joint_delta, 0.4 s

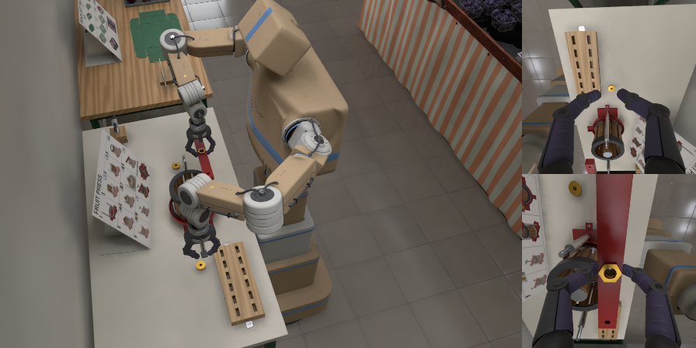R joints 93 14 -110 118 -71 -6 12, 288 -139 227, -1 0 -100, -100 0 1, 29, tips 0 -22 146, 0 24 146. L joints 113 48 -120 106 -74 11 -33, 377 352 311, 0 0 -100, 100 1 0, 24, tips 0 20 146, 0 -20 147. Torso joints 660. Base. Camera 419 1066 1537, -19 -61 -77, -96 28 1

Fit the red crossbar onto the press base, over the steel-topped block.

R562405517386511600488485t500531484i500454473 L502500501502498502501501t500500500i500499500 T499 B500500500
